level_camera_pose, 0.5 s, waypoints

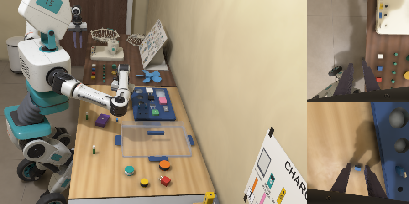R -85 1072 1556, 0 100 0, 97 0 -24, 38. L -449 930 2081, 0 100 1, 96 0 28, 26. Base. Camera 1091, 5 55 84, 100 -10 0
R479768639500600500597500476038 L388732770500600501596500528026 B500500500

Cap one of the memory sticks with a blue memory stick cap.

R479769639500600500597500476008
